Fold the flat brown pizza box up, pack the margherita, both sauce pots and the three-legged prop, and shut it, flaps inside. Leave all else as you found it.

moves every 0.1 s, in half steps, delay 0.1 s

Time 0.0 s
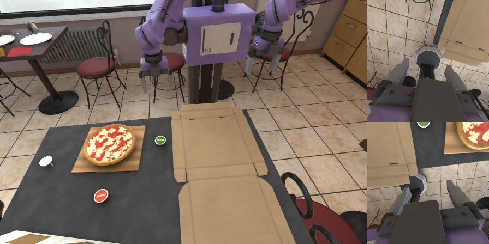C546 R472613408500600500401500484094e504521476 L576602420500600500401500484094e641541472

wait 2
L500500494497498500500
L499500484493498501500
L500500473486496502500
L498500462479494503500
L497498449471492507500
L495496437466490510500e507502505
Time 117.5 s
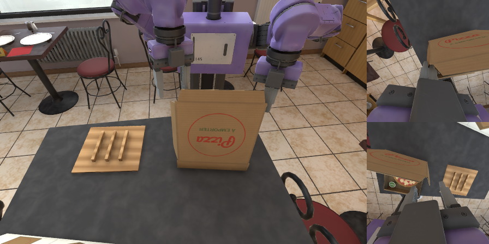C546 R492572352498599486409493460058e454542430 L554586346499599488412505547002e611554410

R550456498482426525500e520496498
R560470495479418527500e513498496
R568478495477416526500e509502495
R577488493479414527500e509506492
R580498490480418526500e511514488
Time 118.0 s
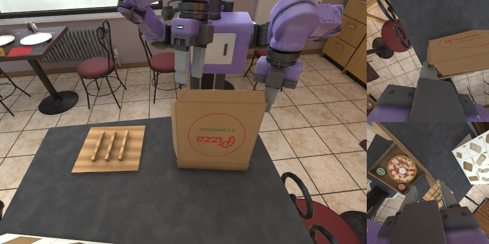C546 R504564351493595470447470420058e459540430 L554586346499599488412505547002e611554410

R573512485480428523500
R558526480483442518500
R535546474490464509500
R516556470496482504500
R504546478499494501500
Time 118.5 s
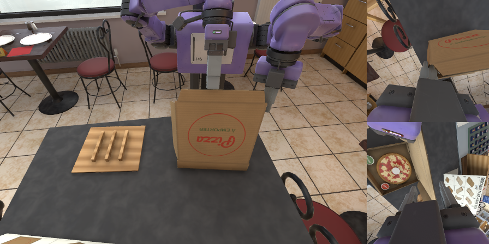C546 R517570347496590456493456411058e460545425 L555586346499599488412505547002e611554410

R499524487
hold
hold
hold
hold
R500500500500500500460 L500500500500500500540
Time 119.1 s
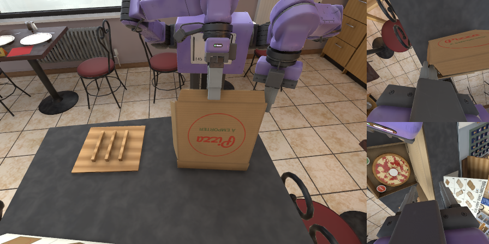C546 R517573345496590456493456411058e460546424 L555586346499599488412505547002e611554410

R499498499500500500460 L503494500500500500540
R499498499501500499462 L517466504500500500540
R499498499499500499500 L537436505500500500524
R500500500482500500500e473502506 L571436504e529482520
R500500500460500504500 L599460500501496501500e551496518
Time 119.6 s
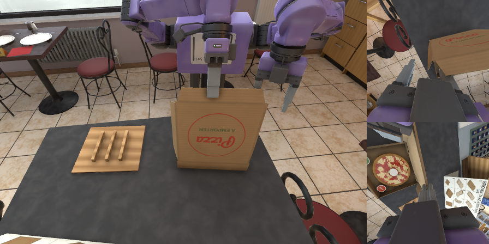C546 R517573345497590456493456410002e460546424 L557581346499599488412505547066e612552412

R499500493445500504500 L601492495507484505500e553508514
R500500476439500504500 L584510494514470506500e536506510
R497504446439500504500 L547526495523452511500e507504499
R492506419440500505500 L517534495529438514500e488504489
R491512398440500505500 L496540496533428516500e477506486
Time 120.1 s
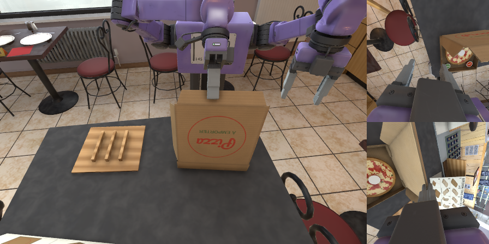C546 R517573341495569428495428431002e451547427 L575578346496600494406499534066e620552415

R492520389437500505500 L490540495534424517500e478510485
R490528385437500505500 L488540495534424517500e482514486
R490536388437500505500 L488538495536424519500e491518487
R490546390439500507500 L488538495536424519500e498520489
R490554390437500505500 L488534492533428519500e506520492
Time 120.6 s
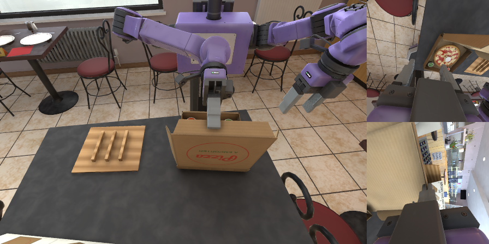C546 R515578318493531405497405469002e452555421 L573587345481597514404485477066e616554412

R491564395440500505500 L492526494523450511500
R491568403445500504500e573594456 L496512496511474506500
R495550437460500504500e559564473
R498524477481500503500e532524490
R504482537506500500500e489450515
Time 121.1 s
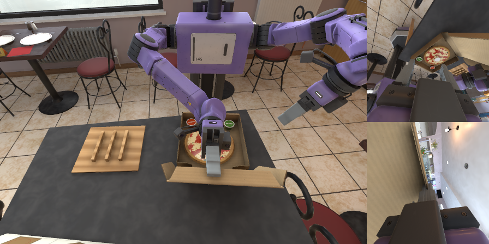C546 R514590295493486401501401514002e466574411 L572592343467592520419483443066e617556411

R507452585517500498500
R508434619520500498500
R507436631518500500500
R507448636516500499500 L499500501
R510460639513500499500e444444548
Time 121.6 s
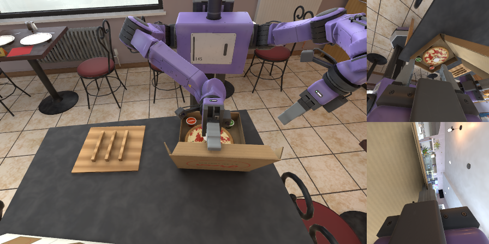C546 R515580315493498400500400502002e454555420 L572591344467592519419483444066e617556411

R511474644510500499500e450458543
R511486646507500499500e457466539
R509500648506500500500e468470537
R510508639506500500500e479474530 L496502501
R506510597 L463508507
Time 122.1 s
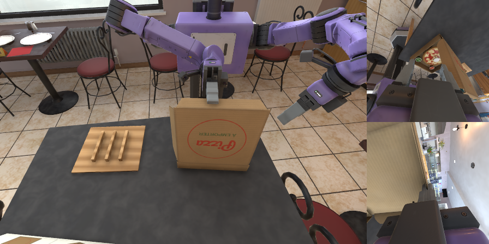C546 R517576343493504400500400496002e446548427 L572591344467592520419483444066e617556411

R503504548 L426514513
R498502513 L397520520
L396522519e468500491
R499500501 L426516516
L463508507
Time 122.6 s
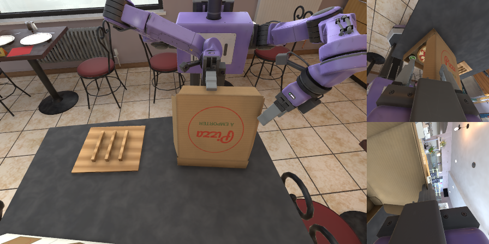C546 R518577356493505400500400495002e445546430 L555595347468593520419484444066e611556409

hold
hold
hold
R500500500500500500540 L501498504501500499500
R501498507501500501540 L502496509504500496500
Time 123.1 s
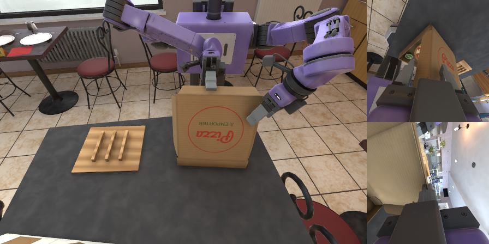C546 R518577356493505400500400495013e445546430 L553596347467592520419483444066e611556409

R497490538510496502540
R489478572521490503524 L500496506
R473466575535482503500e414490566
R457460557545474505500e391514576
R445458528552466507500e386536576
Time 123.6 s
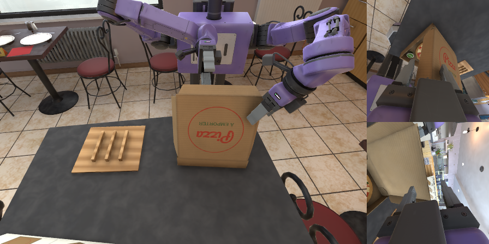C546 R514573367501522403503403478066e434544439 L553595348469593521419486443066e610555409

R441464510553460508500e399544570
R441474491553458508500e424548550
R443486481555460507500e449544527
R442496471555460507500
R444502467555460507500
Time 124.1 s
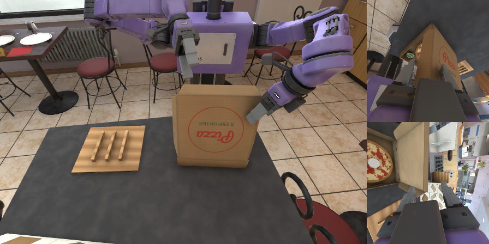C546 R502568366524559423520420444066e418553449 L553595348469593521419486443066e610555409

R442504466555458510500
R444506467555460510500
R446512467555460510500
R455520468553460508500
R466536466555460507500
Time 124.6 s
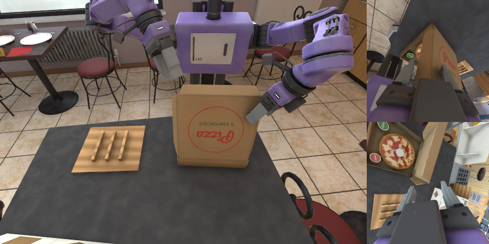C546 R491569359535584458543446427066e421555443 L553595348469593521419486443066e610555409

R478548463555460507500e585508415
R485558462553462508500e603516408
R492562464551464508500
R503566476539472508500
R518570490527480506500
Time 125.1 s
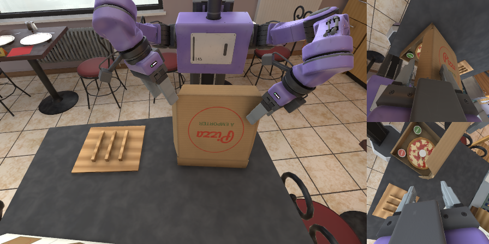C546 R486580351536593505566478428066e440556426 L553595348469593521419486443066e610555409

R531574504514490504500
R539574516 L498500504
R544556522499502499500 L485502511499498501500
R544532525495504494500 L474504518497494506500
R540514523492508491500 L466506525494492508500
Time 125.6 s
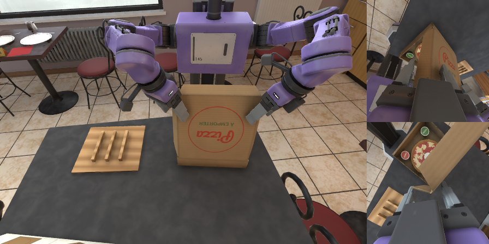C546 R495596353534593515571485431066e443562421 L551596349468593520420485442066e611555410

R537508523493508490500 L469506528494492511500
R538508525493508490500 L469508528494492511500
R537508523493506490500e468514512 L469508528495492512500
R529506517493504493500e475514509 L475506520
Re487508504 L487504509497498506500
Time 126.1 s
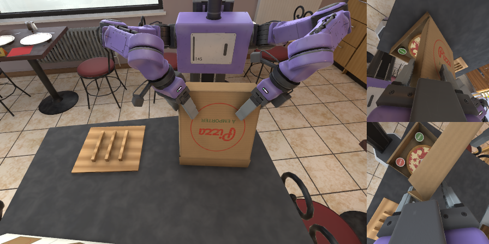C546 R501597357541591508565477428067e437563424 L545597354461591514424477439067e617553412

hold
hold
hold
R512512522493496493500 L506512522494502508500e540512512
R519524542485492486500 L512526543486504515500e575520527
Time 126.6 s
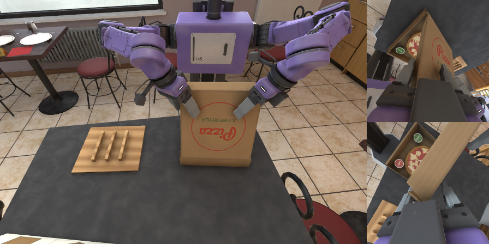C546 R502598358542590506565475428067e435564425 L545598355459590513425475439067e620553413

R522538561478486482500 L514538560482508522500e600530539
R519544563475484482500 L511542563478510523500e597536542
R514550560474484480500 L507548558478514523500
R510556556474482480500 L503554557478516523500
R507562553474480483500 L500560551476518521500
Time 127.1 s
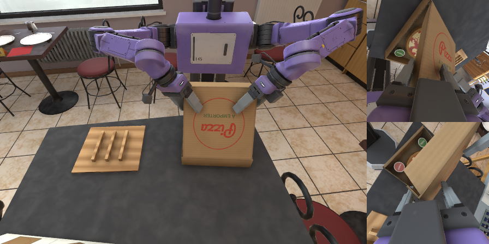C546 R505607371554584495566453441067e419573435 L547607368446584503426454451067e640561422

R507566547475478485500 L500564548476520521500
R506568543474478486500 L501568543476522519500
R505568536475478487500 L501566537479522516500
R503548524482484492500 L500548524485516511500
hold
